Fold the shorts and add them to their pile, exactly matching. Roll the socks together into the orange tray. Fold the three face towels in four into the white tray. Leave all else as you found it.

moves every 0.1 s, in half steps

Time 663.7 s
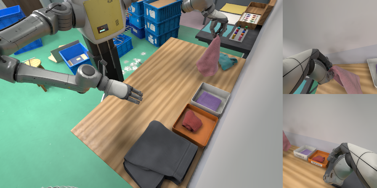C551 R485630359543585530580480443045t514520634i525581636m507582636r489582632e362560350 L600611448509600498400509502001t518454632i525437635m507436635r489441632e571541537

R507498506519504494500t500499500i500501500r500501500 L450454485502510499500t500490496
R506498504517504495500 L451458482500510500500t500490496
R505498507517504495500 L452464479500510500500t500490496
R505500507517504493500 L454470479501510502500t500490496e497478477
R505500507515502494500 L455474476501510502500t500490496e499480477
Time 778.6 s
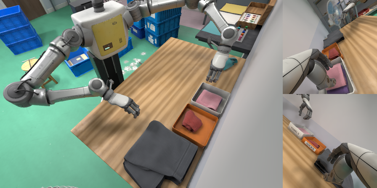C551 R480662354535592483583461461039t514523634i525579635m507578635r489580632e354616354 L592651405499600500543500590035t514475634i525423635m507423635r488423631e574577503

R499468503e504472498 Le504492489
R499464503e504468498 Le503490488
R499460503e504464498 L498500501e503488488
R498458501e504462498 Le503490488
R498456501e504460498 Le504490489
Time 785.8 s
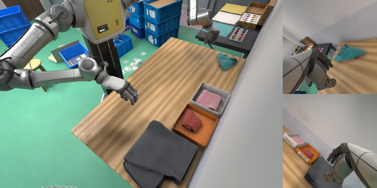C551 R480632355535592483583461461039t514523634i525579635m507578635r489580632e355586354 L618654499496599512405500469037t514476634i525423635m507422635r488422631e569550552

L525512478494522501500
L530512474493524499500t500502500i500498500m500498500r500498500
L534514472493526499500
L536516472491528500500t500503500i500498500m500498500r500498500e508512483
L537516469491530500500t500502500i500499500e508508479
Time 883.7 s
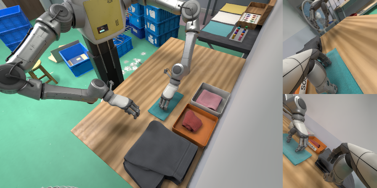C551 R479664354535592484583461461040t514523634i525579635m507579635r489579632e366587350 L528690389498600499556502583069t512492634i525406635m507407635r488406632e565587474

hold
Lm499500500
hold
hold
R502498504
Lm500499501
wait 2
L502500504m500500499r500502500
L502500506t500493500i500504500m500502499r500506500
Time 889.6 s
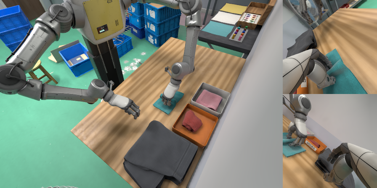C551 R480664354535592484583461461040t514523634i525579635m507579635r489579632e366587350 L533689394511598516559481579024t515470634i525429635m506429635r488429631e560573462

L505498507495502504500t500501500i501494501m500495501r500497500
L504500509491502508500t500503500i500493501m500494501r500496500
L505502511485500511500
L504504509480500515500i500496500
L504506509477500517500m500498500
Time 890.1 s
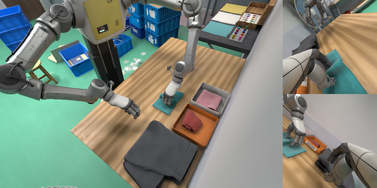C551 R480664355535592484583461461040t514523634i525579635m507579635r489579632e366587350 L534690395504600506560493579033t515473634i525423636m506423636r488425631e566580473

L505504507482500514500i500499500m500499500
L504502505
Lt500498500i500503500m500504500r500502500
L497500499498498501500i500506500m500505500
L497500497t500494499i500504499m500502499r500503500
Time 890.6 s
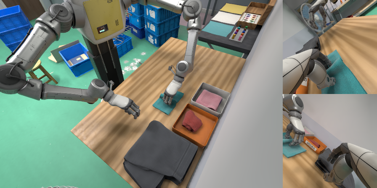C551 R480664354535592484583461461040t514523634i525579635m507579635r489579632e366587350 L534690395498600498560503580029t515472634i525426636m506426636r488427631e568588481

L497502499t501486497i499507499m500503499r500504500
L497500499498500501500t502481495i499509498m500504499
L497500499t501485496m500504499
L497500497t500490497i499506498m500504499r500502500
L497500497t500493498r500503500
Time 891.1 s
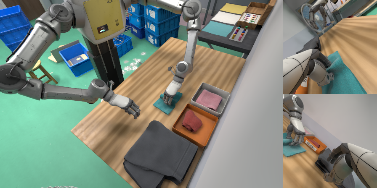C551 R480664355535592484583461461040t514523634i525579635m507579635r489579632e366587350 L533690394497600498560504580009t518457631i524432634m506430634r488431631e568589481

L497498499498500501500t500493498i500505499m500503500
Lt500493498i500505499
Lt500493498i500506499m500503500r500502500
Lt500492497i499507498m500504499
Lt500492497r500502500
Lt500491497
L499500503t500491497
Lt500491497
Lt500491497r500501500
Lt500491497
Lt500491497i500507498
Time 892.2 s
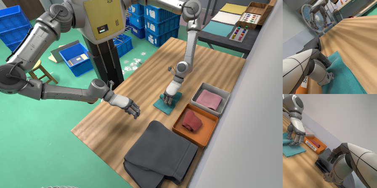C551 R480664355535592484583461461040t514523634i525579635m507579635r489579632e366587350 L533690394497600497560504580007t518457632i525433634m507432634r488435631e568589481

Lt500491497m500504499
Lt500491497
Lt500491497i499507498r500501500
Lt500491497
Lt500491497
Lt500490497r500501500
Lt500492497
L499500503502500499500t499499500i500504500m500503500r500499500
Lt498508501i500499500m500499500r500496500
L498500501t498511502i500498501r500495500
L497500499t498511501i500496500m500497500r500495500
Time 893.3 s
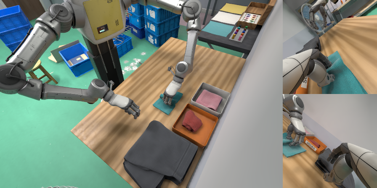C551 R480664355535592484583461461040t514523634i525579635m507579635r489579632e366587350 L533690394497600498560503580016t516464634i525432635m507432635r488431632e568589480

L496500500t498511501i500495501m500496501r500496500
L496500500t498509501i500495500m500496501
L496500500t499509501i500494501m500494501r500496500
L497500499501500497500i500494500
L497500499t499507500i500494500m500494500r500496500
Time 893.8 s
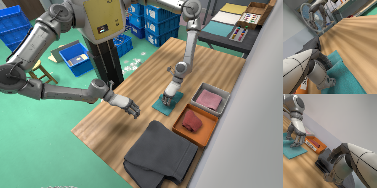C551 R480664355535592484583461461040t514523634i525579635m507579635r489579632e366587350 L532690393498600498560503580033t514475634i525425636m507426636r488426632e567588479

L497500499
L497500499t499506500i500494500m500494500r500496500
L497500499t499505500i500495500m499494500r500496500
L497500499t499505500i500494500m499494500r500496500
L497500499t499506500i500494500m500494500r500496500
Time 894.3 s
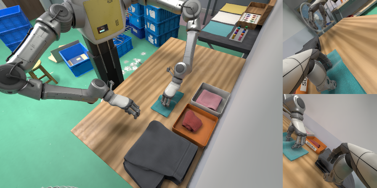C551 R480664355535592484583461461040t514523634i525579635m507579635r489579632e366587350 L531690392498600499560502580048t513482634i525417635m506417635r488420632e567588477

L496500500t499505499m500495500r500497500
L496500500t499506499i500495499m500494500r500495499
L496500500m500496500
L497500499t499505500i500495500m500495500r500496500
L497500499i500498500m501496500
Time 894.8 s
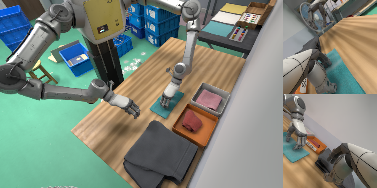C551 R480664355535592484583461461040t514523634i525579635m507579635r489579632e366587350 L530690391498600499560502580060t512488633i525411635m506411635r488414631e566588476

L497500499t499505500i500498501m501495500r500496500
L495500498502500499500
Lt499505500i500497501m500495500r500496500
L497498499
L497498499t499505500i501495500m500494500r500496500
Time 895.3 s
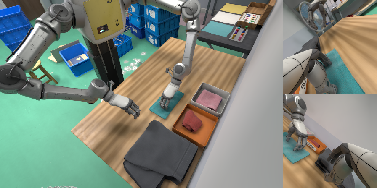C551 R480664355535592484583461461040t514523634i525579635m507579635r489579632e366587350 L529690390499600500560501580070t512493634i525408636m507405635r488409631e566587475

L497500497
L497500497t499505499i500493499m500495500r500495500
L496500500t499504500i500494499m500496501
L496500500t499506500i500492499m500494501r500496500
L496500500
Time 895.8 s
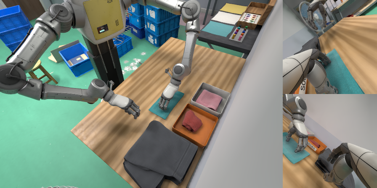C551 R480664355535592484583461461040t514523634i525579635m507579635r489579632e366587350 L529690390499600499560501580081t511498633i525400635m507400635r488403631e565587474

L497498499t500503500m500497500
Lt500499501i500502501r501500500
L500496500t500490501i499508501m500502500r501504500
L501490502t501482500i499512501m500504500
L502482504t501481500i499511501m500505500
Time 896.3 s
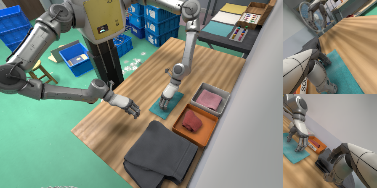C551 R480664355535592484583461461040t514523634i525579635m507579635r489579632e366587350 L529689389499600499560501580066t512487634i524407636m507402635r489405631e565586473

L502478506t500485499i500509500m500506500r500503500
L503482507t499508500i501497500m500504500r499500500
L504488509i501495499m500502500
L506492508r500499500
L502494506
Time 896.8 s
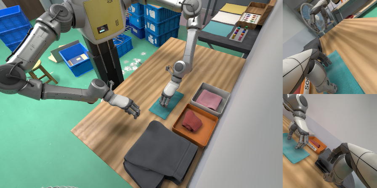C551 R480664355535592484583461461040t514523634i525579635m507579635r489579632e366587350 L530686390499600499560501580068t512491634i525407635m507406635r488406631e566583475

hold
hold
L500502504
L501506506500498500500
L501510508498496501500
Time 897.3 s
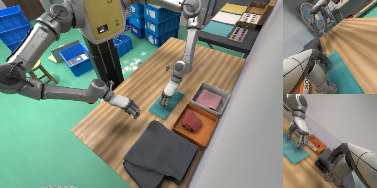C551 R480664355535592484583461461040t514523634i525579635m507579635r489579632e366587350 L530686391499600500560501580069t512492634i525406635m507406635r489406631e566583475

L502512510
L502514510497496499500
L502512510
L501510508500496500500
L502508506
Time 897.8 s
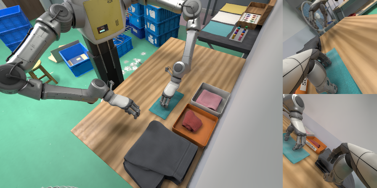C551 R480664355535592484583461461040t514523634i525579635m507579635r489579632e366587350 L530690392499600498557502582069t512492634i525406635m507406635r489406631e567586477

hold
L500502504i500502500m500502500r500502500
L501502506m500501500r500503500
L503502507t500494500i499505501m500502500r500506500
L503502507t500487499i499508500m500504499
